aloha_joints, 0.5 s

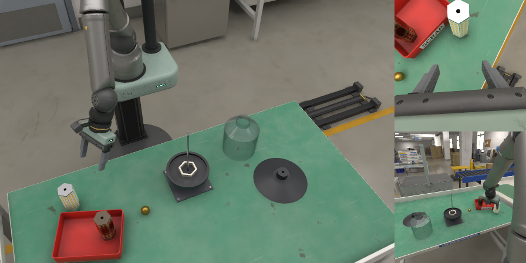R joints 29 22 9 120 -53 26 -95, 489 -244 140, 23 -40 -89, -87 -50 0, 76. Torso joints 468. Camera 1243 -228 1087, -59 28 -76, 41 91 2
[0.514, 0.380, 0.166, 2.097, -0.920, 0.450, -1.665, 0.70, 0.468]

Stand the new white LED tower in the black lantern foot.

[0.608, 0.467, 0.198, 1.943, -0.845, 0.484, -1.819, 0.70, 0.468]
